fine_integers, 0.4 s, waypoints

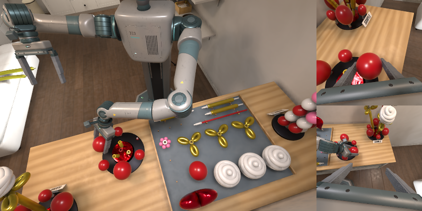R 474 -378 395, 49 9 -87, 17 -98 0, 128. L 651 -186 81, 44 -31 -85, -58 -81 0, 88. Base. Camera 832 218 882, -51 -13 -85, -16 99 -6
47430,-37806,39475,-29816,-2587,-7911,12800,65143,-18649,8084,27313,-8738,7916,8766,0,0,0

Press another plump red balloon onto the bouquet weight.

47393,-37800,39543,-29817,-2593,-7936,12800,65121,-18660,8351,27336,-8747,7851,11198,2,-5,3
